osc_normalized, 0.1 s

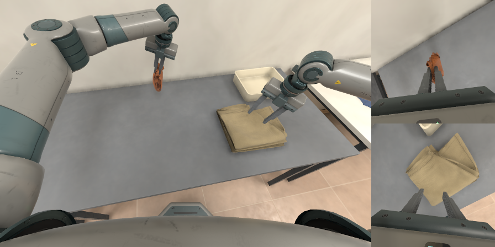R 521 -317 978, 12 17 -98, -57 -79 -21, 64. L 778 140 1021, 19 29 -94, -9 -95 -31, 10. Base. Head 0 54. Camera 129 -2 1472, 58 0 -82, 0 -100 0

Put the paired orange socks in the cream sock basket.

[0.000, 0.000, 0.000, 0.000, 0.000, 0.000, 0.00, 0.000, 0.000, 0.000, 0.000, 0.000, 0.000, 0.92, 0.045, -0.197, -0.010, 0.000, 0.000]
